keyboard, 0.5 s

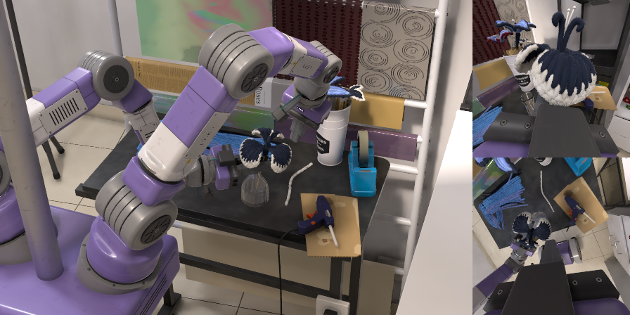R 101 993 1407, -15 95 28, 80 29 -52, 0. L 28 1128 1485, 96 8 25, 22 31 -92, 13. Camera 1271, -2 60 80, 100 3 0

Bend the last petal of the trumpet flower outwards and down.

R> d3 r14 s10 z40 L> a19 r1 s5 z8
